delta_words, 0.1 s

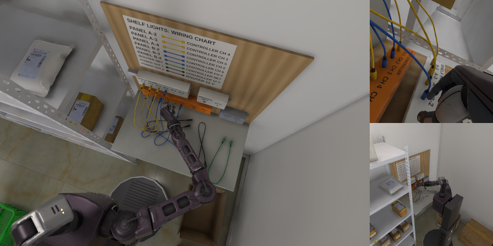R -67 917 420, 27 27 93, -93 -19 32, 12, tips 12 22 105, 13 56 106, 5 36 62, -8 34 56, -18 32 50. Base. Camera 1977, 1 94 33, 100 -1 0

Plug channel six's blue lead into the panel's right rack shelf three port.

R right 7 down 21 near 48 tipnear 8 ccw 1 open 1t500500500i501500500m500500499r500500500l500500500
